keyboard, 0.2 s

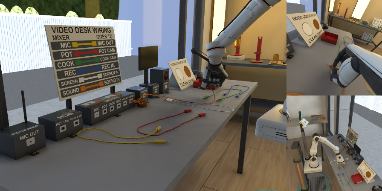R 344 316 1374, -26 94 22, 62 -1 78, 0, tips 22 53 155, 26 77 158, 10 64 88, -14 62 79, -31 60 72. Base. Camera 372, 0 25 97, 100 0 0

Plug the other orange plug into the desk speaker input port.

> a40 f7 w19 q6 j1
